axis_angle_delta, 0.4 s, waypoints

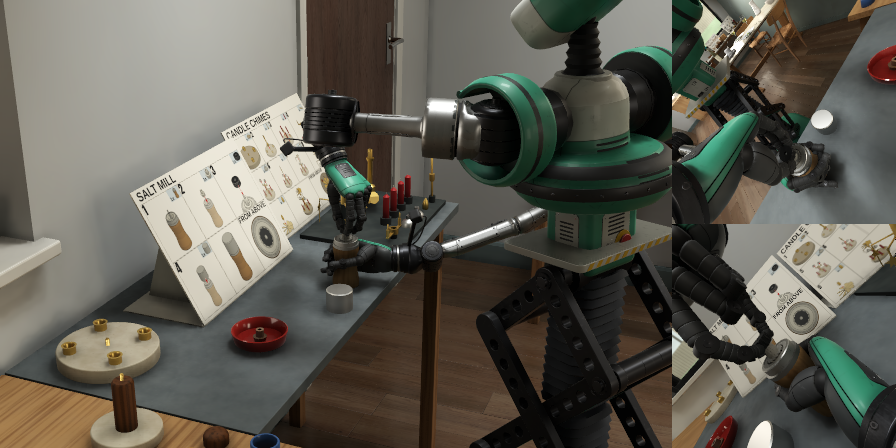R 426 284 65, 2 100 -10, 100 -1 4, 0, tips 15 36 121, 22 57 123, 5 40 114, -12 50 119, -28 93 108. L 423 246 140, -1 -1 -100, 100 1 -1, 19, tips 16 -30 124, 24 -63 125, 6 -64 126, -10 -43 56, -22 -42 51. Base. Camera -1098 1409 899, 75 -56 -37, -60 -80 0

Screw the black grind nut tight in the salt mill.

right position: 0.0 0.1 0.0; rotation: -0.95 -0.32 0.01 0.5; thumb: 0.0 2.8 -1.2; index: -0.1 -1.1 -0.3; middle: 0.0 -0.4 -0.2; ring: 0.0 -0.1 0.0; little: 0.1 -0.1 0.0
left position: -0.1 0.0 0.0; rotation: 0.01 0.00 1.00 31.2; gripper: 2.4; thumb: 0.0 0.3 0.0; index: -0.1 -0.2 0.0; middle: 0.1 -0.3 0.0; ring: 0.0 0.0 0.0; little: 0.0 0.0 0.0
base: 0.0 0.0 0.0
